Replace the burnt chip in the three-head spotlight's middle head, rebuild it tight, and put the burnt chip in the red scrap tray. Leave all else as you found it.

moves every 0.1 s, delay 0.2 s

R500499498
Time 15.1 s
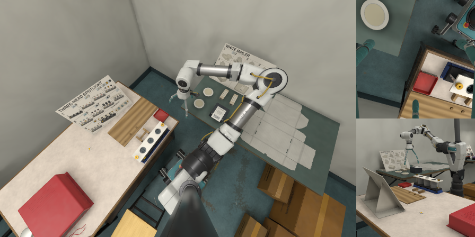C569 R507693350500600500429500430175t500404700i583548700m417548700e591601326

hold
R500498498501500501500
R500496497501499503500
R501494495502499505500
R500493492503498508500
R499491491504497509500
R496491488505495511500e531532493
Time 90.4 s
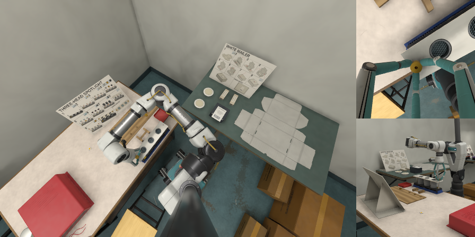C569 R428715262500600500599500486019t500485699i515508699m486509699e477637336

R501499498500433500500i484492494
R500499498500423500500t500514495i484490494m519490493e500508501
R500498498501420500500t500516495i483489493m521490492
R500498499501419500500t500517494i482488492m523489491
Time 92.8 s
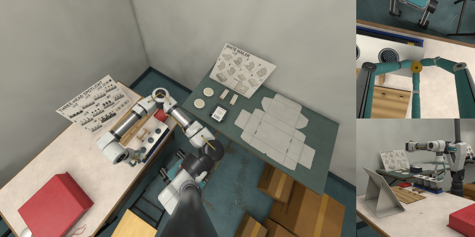C569 R428714262500600500419500441019t500486699i515508699m486509699e475647337

R498477502500503500500
R486475515500521500500t500511497i484492495m516490494
R471482532500542500500
R457496547500561500500t500512496i484492494m517489493
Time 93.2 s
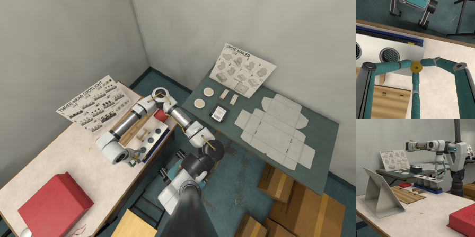C569 R428710262500600500418500442019t500486699i515509699m486509699e476645337

R450509556501571500500i483492493
R447519559501575500500t500513496i482491493m519489493
R447526560501576500500t500515495i480489492m521488491e501509502
R448532559501576501500t500516495m522487491
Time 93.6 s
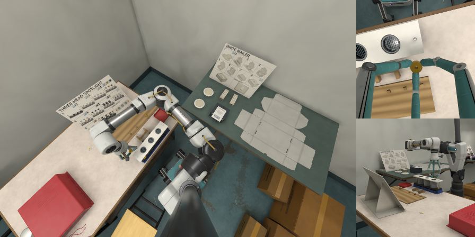C569 R415709276500600499400500500019t500485699i514509699m486508699e478645339

R450537558501576501500
R453544554501576501500
R457549549501574501500
R467552537501563501500
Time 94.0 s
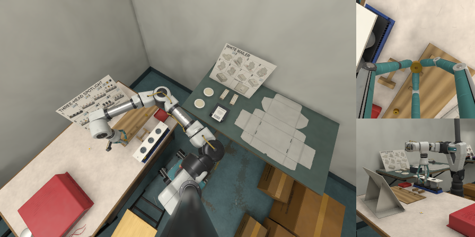C569 R399719295501600499432501573019t500486699i514509699m486508699e476649337

R479552523501549501500
R489543511501530501500
R496532503
R498518500
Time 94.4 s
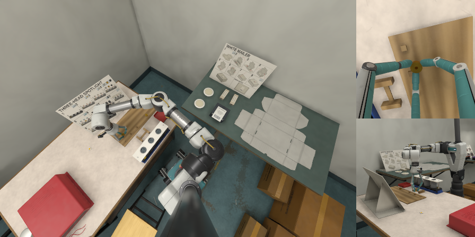C569 R390735306501600499491501600019t500486699i514509699m486508699e474657334

R500508498t500511496i485491494m517490493
Rt500504499i495497498m506497498
Rt500499500i501500500m499500500
Rt500499500i501501500m499501500
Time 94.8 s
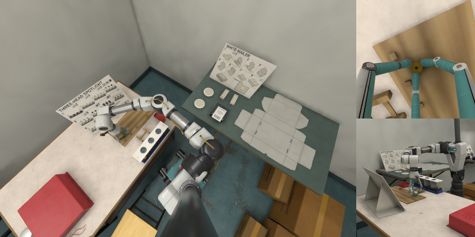C569 R389741307500600500499500600019t500486699i514509699m486508699e473660334

R500499499t500498500i501501500m498501500
Rt500498500i502501500m498501500
Rt500494500i504503500m496502500
Rt500491500i506503500m494503500
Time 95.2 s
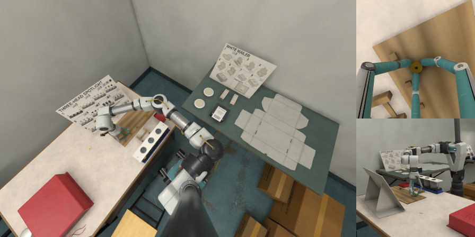C569 R389741307500600500499500600024t500483699i516510699m484510700e474660334

hold
hold
hold
hold
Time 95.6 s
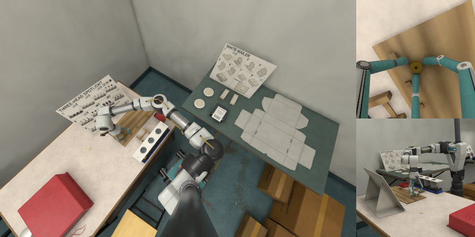C569 R389741307500600500499500600039t500474699i522513699m478513700e473660334

R500487499
R501473498500503500500t500497500i503501500m497501500
R506454497500514500500t500491500i508504500m492504500
R514442495500528500500t500486500i512507500m488507500
R530438491501544500500t500484500i515509500m486509500
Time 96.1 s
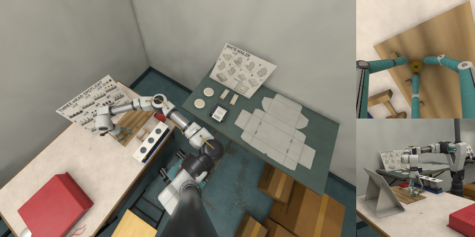C569 R389737307500600500501500600042t500472699i524514699m476514700e474657335

R546440486500557500500t500483500i515509500m485509500
R561449481500564500500t500483500i516509500m484509500
R571458479500568499500t500483500i515509500m484509500
R577467477500569499500t500486500i513507500m487507499e544479527
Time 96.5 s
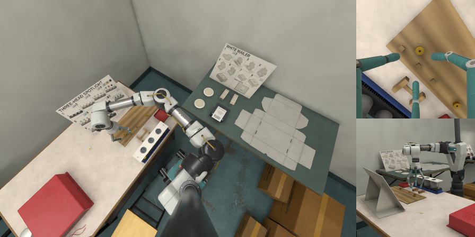C569 R398719304499600500545500590083t500451699i541524699m459524700e482647342

R580474477499570499500e546481525
R582481476499570499500
R583488475499570499500i501501500m499501500
R580497476499568498500
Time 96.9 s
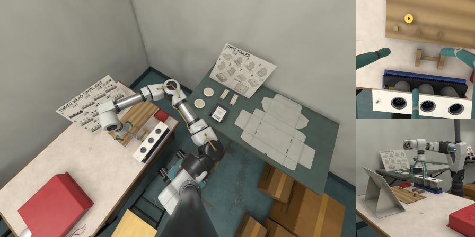C569 R421709298498600501593501537117t500435699i556532700m444532699e496641350

R574505477499563498500
R558512482499552498500
R540517487499540499500
R522514492499525499500
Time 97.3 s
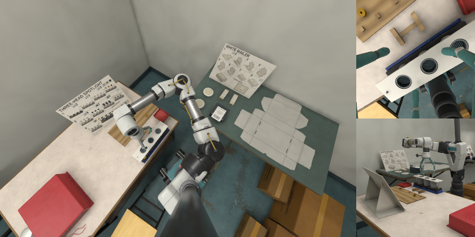C569 R444708291499600501594501467118t500435699i556533700m443533699e507639355

R510509495
hold
hold
hold
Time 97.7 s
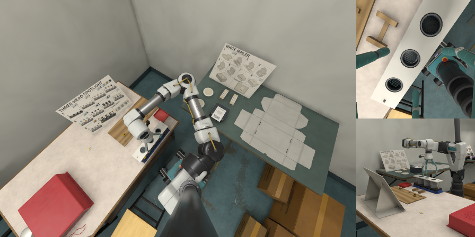C569 R452712289499600500581501442118t500435699i556533700m443533699e510640356

hold
R500506499
R500512499e502504501
R500518499
R500518499
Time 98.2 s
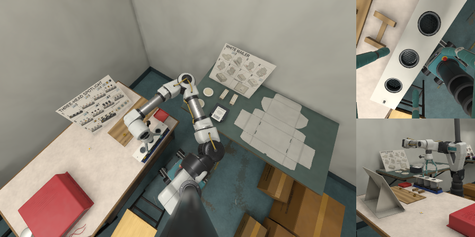C569 R452713289500600500581500442118t500435699i556533700m443533699e510641356

R500513499
hold
hold
Rt500503500i498499500m503498500
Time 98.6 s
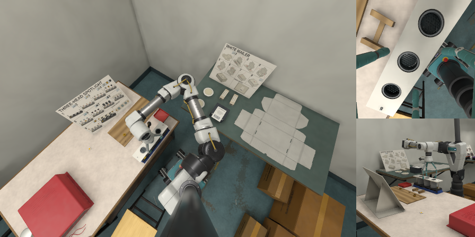C569 R452718289500600500581500442118t500435699i556533700m443533699e510643356

Rt500509500i493496500m508495500
Rt500512500i490494500m511494500
Rt500512500i490494500m511494500
Rt500499500i490494500m509495500
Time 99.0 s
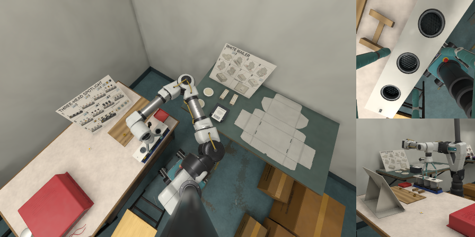C569 R453719289500600500581500442107t500440699i552530700m448530699e510643356

Rt500506500i495496500
Rt500514499i489492499m512491499
Rt500523498i484489498m516488498
Ri485488498m514487498
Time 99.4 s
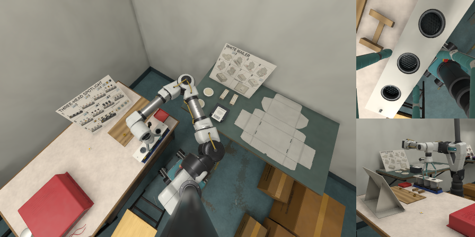C569 R453719289500600500581500442095t500441699i544526700m457527699e510643356

Rt500525498i486485498m514484498
Rt500523499i490484498m512483498
Ri491484498m511483498
hold
Ri492483498m509482498
hold
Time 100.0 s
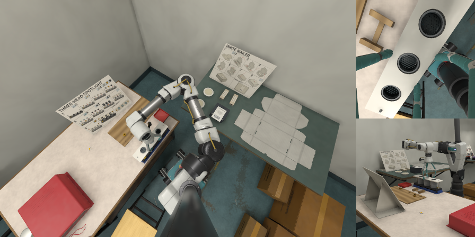C569 R453719289500600500581500442087t500442699i538525699m462525699e510643356

hold
R500493499i493483498m508482498
R500487499
R499478499i494483498m506482498
R496472501
R483470510t500524498i495483498m506482498
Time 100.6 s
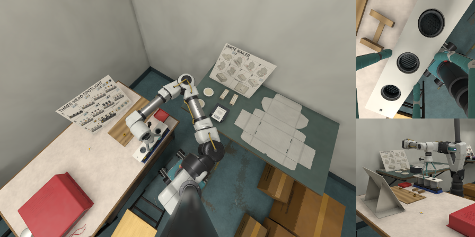C569 R453716289500600500581500442087t500442699i539524699m462525699e510642356

R468473521
R453482533
R445494538
R448515536
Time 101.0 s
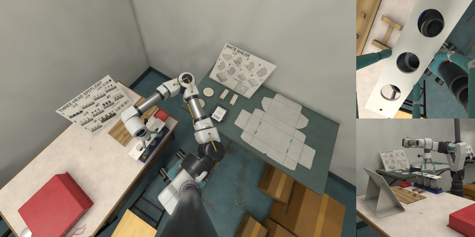C569 R445708294500600499581500442088t500441699i539524699m462524699e509639355

R458536529e486519497
R474555518
R487565509
R495565502
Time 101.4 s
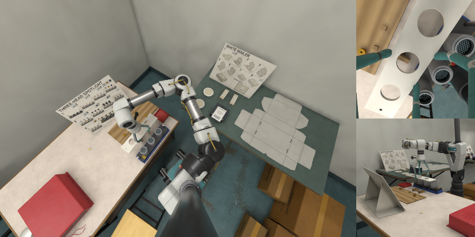C569 R431716304501600499581499442088t500441699i539524699m462524699e504643354

R499557499
R500543498
R500528498
R501515499
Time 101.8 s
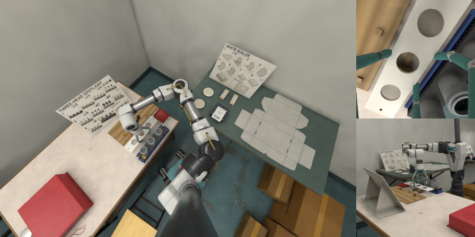C569 R430735305500600499581499442088t500441699i539524699m462524699e503653354

R500507498t500519499i494491499m506490499
Rt500506500i499496500m501496500
Rt500499500i501500500m499500500
Rt500498500m498500500
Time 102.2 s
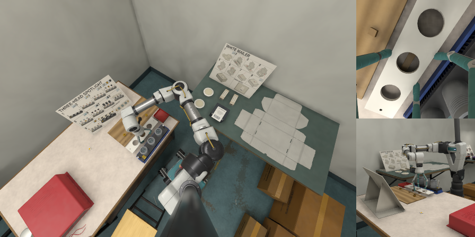C569 R430740305500600500581500442088t500441699i539524699m462525699e503655354

R500499499t500498500i502500500m498500500
Rt500498500i502501500m497501500
Rt500495500i507503500m492503500
Rt500491501i518509500m481508500
Rt500493500i515507500m485507500
Rt500498500i509504500m491504500
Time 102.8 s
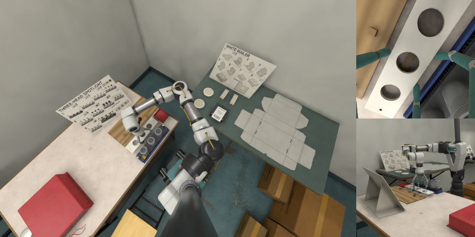C569 R430740305500600500581500442100t500435699i545527700m456527699e503655354

Rt500503500
Rt500504500
Rt500504500
hold
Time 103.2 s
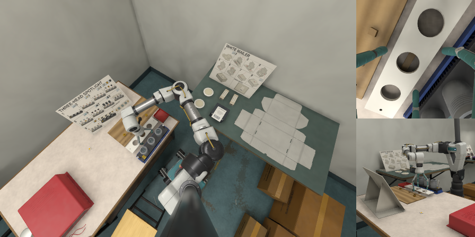C569 R430740305500600500581500442120t500432699i557533700m443533700e503655354

hold
hold
R500488499
R500475499
R500456499
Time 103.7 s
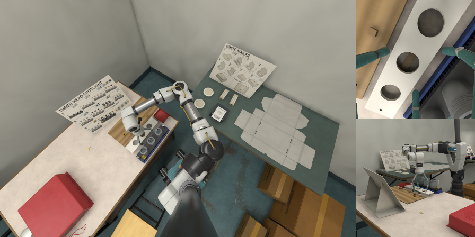C569 R430739305500600500581500442119t500435699i557533700m443533700e503655354

R501443498500501500500
R503434497500506499500e504465500
R507432494500513499500t500503500i498499500m502498500
R516442487500531499500t500509500i493496500m507496500
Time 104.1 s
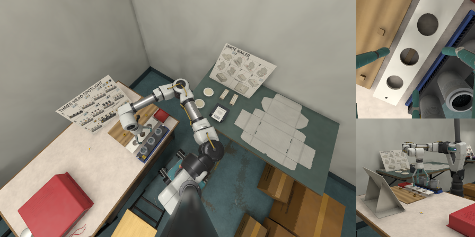C569 R430724305499600500580500441118t500435699i557533700m443533700e504648354

R525456480500548500500t500513500i490494500m510494500
R533474475500563500500t500513500i490494500m510494500
R536486473500569500500t500512500i490494500m510494500
R536497472500572499500t500512500i489494500m510494500e512488502
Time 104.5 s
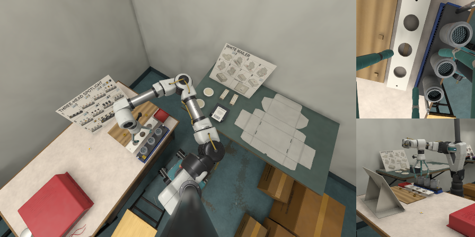C569 R436709301499600500550500413095t500448699i548527700m452527699e507638354

R535504473499569499500t500505500i490495500m510495500e511489501
R527513479499554499500t500505500i495498500m504498500
R518518486499536499500t500501500
R509516492500519499500t500507499i494496499m506496499
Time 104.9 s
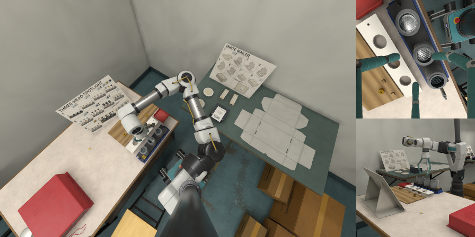C569 R446709293499600500479500402072t500457699i537521700m463521700e510634355

R504510496t500501500i498499500m502499500
R501503497500503500500t500506499i493496499m507496499
R501500498t500497501i502501501m498501501
Ri502501500
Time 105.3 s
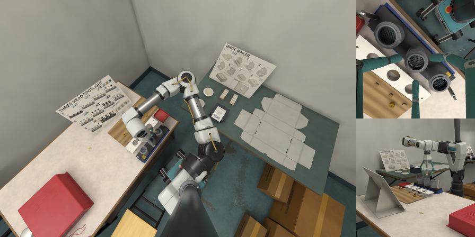C569 R449714291500600500464500407064t500462699i533519699m467519699e510636355

hold
R500501499t500499500m499501500
R500508499
R500517499
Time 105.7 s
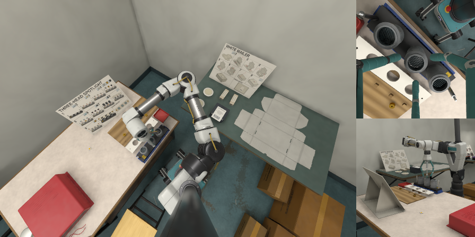C569 R449714291500600500463500407068t500459700i535520699m465520700e510636355

R500523499
R500524498t500503500i498499500m503498500
R500517498t500505500i496498500m505497500
Rt500505500
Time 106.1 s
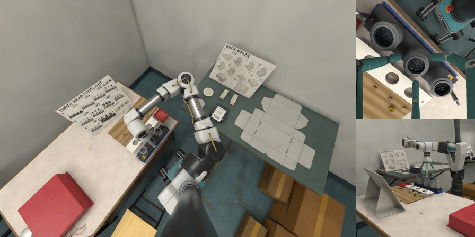C569 R449720291500600500463500407067t500460700i535520699m465520700e509639356

R500503499t500505500i496497500m505497500
Rt500505500i496497500m505497500
Rt500505500i496497500m505497500
Rt500505500i496498500m501499500
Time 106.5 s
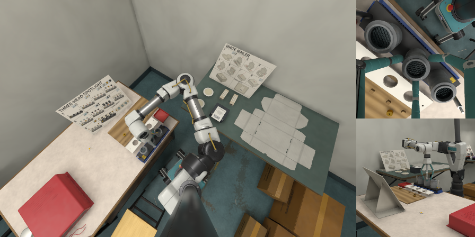C569 R449722291500600500463500407054t500467700i530517699m471517700e509641356

Rt500506498i492496498m509495497
Rt500519494i476486492m525485491
Rt500531489i461477484m541476483
R500499498500496500500t500534488i457475481m544475480
R500499498500476500500t500533489m544475481
R500498498500453500500
R499498498501433500500i459474482m546477480e501504501
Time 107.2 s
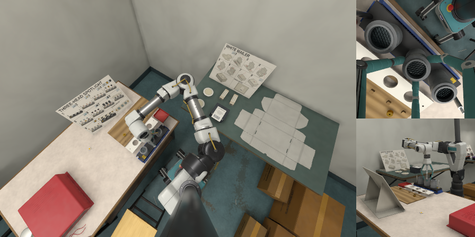C569 R449722292500600500465500406048t500471698i527516699m473515699e509641356

R499498498501423500500i462472483m547481481
R499498498501420500500
R500498498500419500500
R500499498500419500500i459475482m545477480e503504502
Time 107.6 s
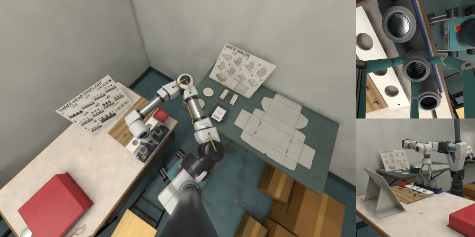C569 R449723291500600500530500405048t500471698i527516699m472515699e509642356

R501499498500419500500
R501498499501419500500
R501498499501419500500
R501498499501419500500
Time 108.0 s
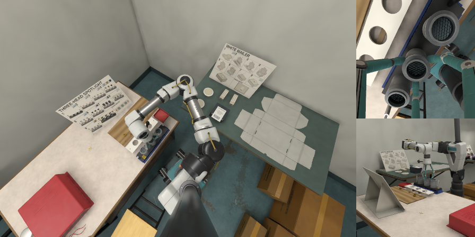C569 R449722291500600499592500461048t500471698i527515699m473516699e509644356

R501498500500419500500e504504502
R501499500500419500500
R501498500500420500500
R501498500500420501500
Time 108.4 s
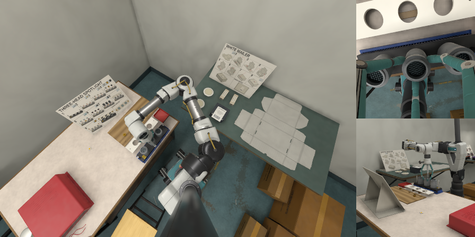C569 R449722291500600500589500545048t500471698i527515699m473515699e509645356

R500498500500420501500i458476482m546478481e505503502
R500498501500419500500
R500498501500419500500
R500499501500419500500
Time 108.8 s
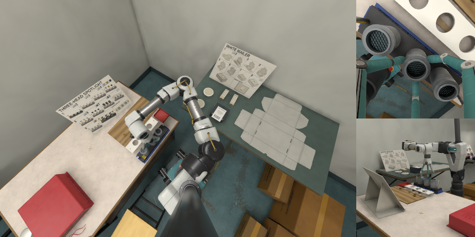C569 R449722291500600500525500597048t500471698i527516699m473515699e509646356

R499499501500419500500e503503501
R499498500500419501500
R499498500500420501500
R499499500500420500500
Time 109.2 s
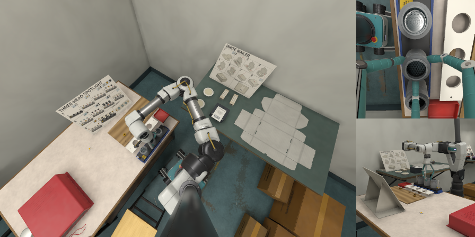C569 R449722291500600500442500582048t500471698i528515699m473516699e509647356

R498499500500420500500t500525493i467482488m535483487e502503501
R498498499501419500500t500508498i488494497m512494497
R498498499500423500500t500499500i500500501m499500500
R499499499500443500500t500499500i501500500
